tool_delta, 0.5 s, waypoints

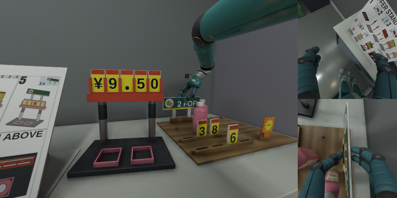R 213 62 606, -54 84 6, -26 -23 94, 18, tips 0 -18 145, 12 17 146, -12 17 146. L -428 -150 -126, -37 86 34, 44 -17 88, 126, tips 0 75 145, 12 -74 147, -12 -74 147. Base. Head -46 6. Camera 225, 0 11 99, 100 0 0

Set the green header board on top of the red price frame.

R500500503500500500491t500505500i500495500m500496500 L500500500 B500500500 E501500
